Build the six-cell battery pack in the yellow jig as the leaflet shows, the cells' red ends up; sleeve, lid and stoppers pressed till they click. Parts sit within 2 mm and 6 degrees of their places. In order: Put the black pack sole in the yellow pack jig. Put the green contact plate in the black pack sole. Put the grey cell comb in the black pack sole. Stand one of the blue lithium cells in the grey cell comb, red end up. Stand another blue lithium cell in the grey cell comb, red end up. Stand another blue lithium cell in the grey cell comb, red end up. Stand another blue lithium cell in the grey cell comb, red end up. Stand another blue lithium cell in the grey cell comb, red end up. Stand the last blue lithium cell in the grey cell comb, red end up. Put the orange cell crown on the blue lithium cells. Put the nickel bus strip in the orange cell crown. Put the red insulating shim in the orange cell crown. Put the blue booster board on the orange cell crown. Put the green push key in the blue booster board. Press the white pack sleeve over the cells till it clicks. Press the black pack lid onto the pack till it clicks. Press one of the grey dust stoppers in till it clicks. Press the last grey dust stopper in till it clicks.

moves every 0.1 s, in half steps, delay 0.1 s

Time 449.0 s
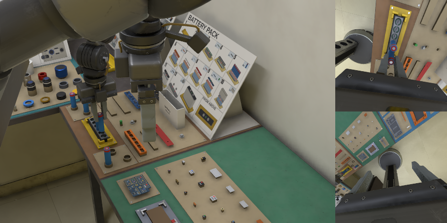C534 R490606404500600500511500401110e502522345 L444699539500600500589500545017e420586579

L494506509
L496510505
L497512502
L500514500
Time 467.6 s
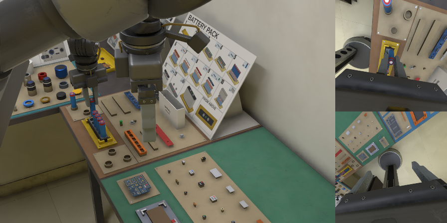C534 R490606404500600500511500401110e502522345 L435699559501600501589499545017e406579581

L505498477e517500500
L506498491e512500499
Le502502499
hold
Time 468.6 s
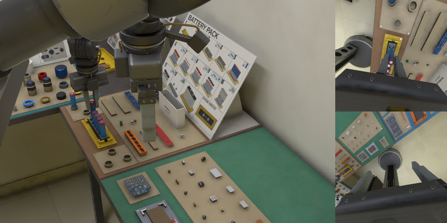C534 R490606404500600500511500401110e502522345 L436699555500600500589499545017e408579581

L501510494
L499512498
L500514500
L500514500
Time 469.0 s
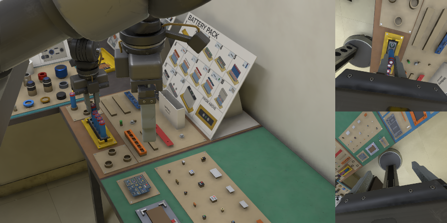C534 R490606404500600500511500401110e502522345 L436701554500600500589499545017e410581581

L500514500
L499512498
L499508498
hold
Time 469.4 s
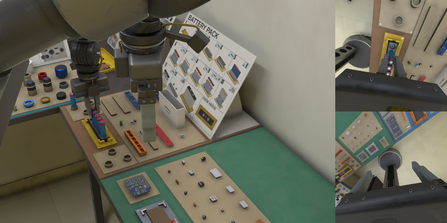C534 R490606404500600500511500401110e502522345 L436704554500600500589499545017e411582580

hold
L501500502
L503500500
hold
L503500500
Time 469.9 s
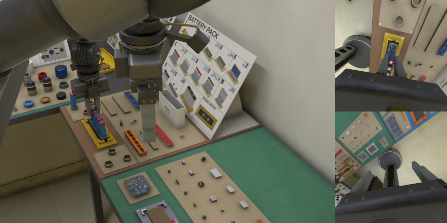C534 R490606404500600500511500401110e502522345 L436704554500600500589500545017e412582580

L500500500500500500500
hold
hold
L499500498500500500512
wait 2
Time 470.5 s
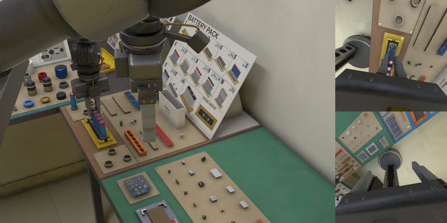C534 R490606404500600500511500401110e502522345 L437704554500600500589500545018e412582580

L500500500
L500496500
L500488500
L498476501
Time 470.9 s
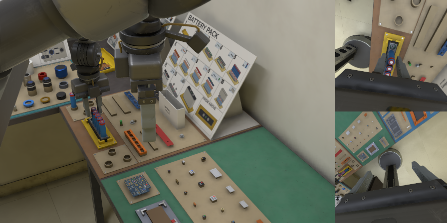C534 R490606404500600500511500401110e502522345 L436704554500600500589500545029e411582581

L496462505
L489462515
L476474529
L460490548
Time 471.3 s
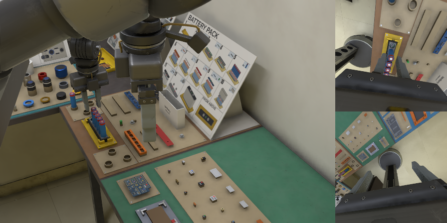C534 R491606404500600500511500401110e502522345 L435697556500600500589499545029e405577581

L447498564
L438500576
L435500581
L437502577
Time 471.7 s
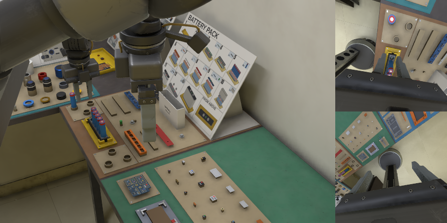C534 R490606404500600500511500401110e502522345 L425697569500600500589500545029e396571581

L445502568
L460510551
L474526533
L487538516
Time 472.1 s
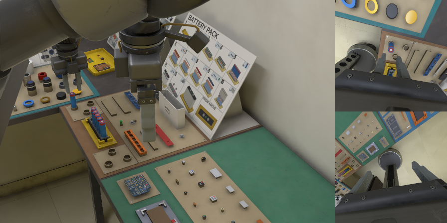C534 R490606404500600500511500401110e502522345 L414698582500600500589500545029e394570581

L495542506
L498534501
L500524497
hold
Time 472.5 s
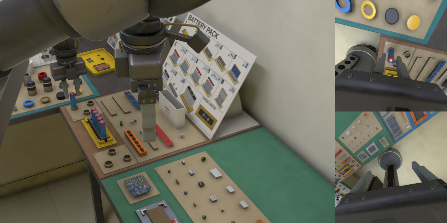C534 R491606404500600500511500401110e502522345 L413706583500600500589500545029e399575581

L500502500
hold
hold
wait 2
L500500500500500500482
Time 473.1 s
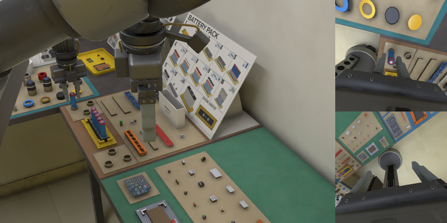C534 R490606404500600500511500401110e502522345 L413707583500600500589500545029e399576581

hold
hold
hold
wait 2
L502494499
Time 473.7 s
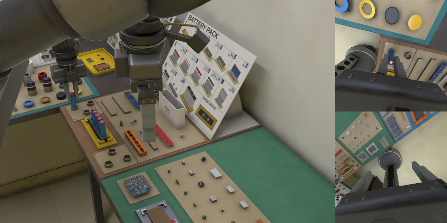C534 R490606404500600500511500401110e502522345 L413707583500600500589500545017e399576581

L502486499500500500490
L506476491
L517472478
L537474459
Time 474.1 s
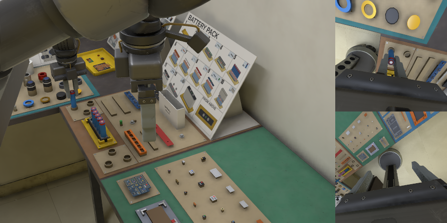C534 R490606404500600500511500401110e502522345 L415703581500600500589500545017e397573581

L550480443
L561488430
L564492425
L559492434
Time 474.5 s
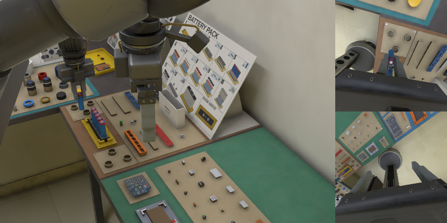C534 R490606404500600500511500401110e502522345 L426700569500600501589500545017e400574581

L545494449
L531496464
L519496479
L507498490
